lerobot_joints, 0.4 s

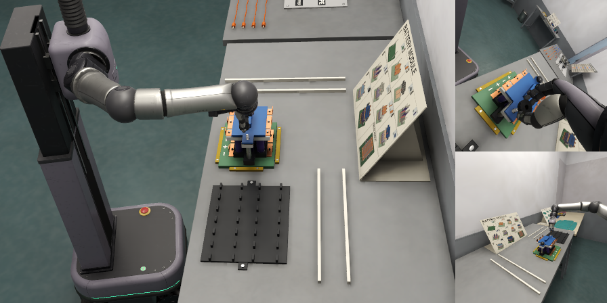R joints 126 61 47 74 -34 -80 -85, 494 -295 162, 0 1 -100, 8 100 1, 22, tips 13 21 104, 20 55 105, 4 56 105, -8 36 47. Torso joints 758. Base. Camera 451 -1626 1263, -1 74 -67, 99 -8 -9
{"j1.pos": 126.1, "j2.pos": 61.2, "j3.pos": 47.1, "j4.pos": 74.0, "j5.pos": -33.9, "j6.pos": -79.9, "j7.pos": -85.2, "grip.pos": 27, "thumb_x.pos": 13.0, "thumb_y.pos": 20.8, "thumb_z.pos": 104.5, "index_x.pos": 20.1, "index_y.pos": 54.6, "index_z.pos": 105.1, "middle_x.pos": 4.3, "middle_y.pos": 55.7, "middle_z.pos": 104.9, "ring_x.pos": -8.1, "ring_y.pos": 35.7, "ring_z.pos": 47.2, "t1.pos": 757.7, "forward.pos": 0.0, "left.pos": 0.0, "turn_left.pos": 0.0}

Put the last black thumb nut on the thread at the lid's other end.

{"j1.pos": 119.7, "j2.pos": 52.8, "j3.pos": 49.6, "j4.pos": 62.6, "j5.pos": -31.1, "j6.pos": -93.1, "j7.pos": -103.5, "grip.pos": 9, "thumb_x.pos": 13.6, "thumb_y.pos": 33.2, "thumb_z.pos": 101.4, "index_x.pos": 18.9, "index_y.pos": 48.4, "index_z.pos": 103.4, "middle_x.pos": 4.3, "middle_y.pos": 49.2, "middle_z.pos": 102.4, "ring_x.pos": -8.1, "ring_y.pos": 35.0, "ring_z.pos": 47.9, "t1.pos": 757.7, "forward.pos": 0.0, "left.pos": 0.0, "turn_left.pos": 0.0}
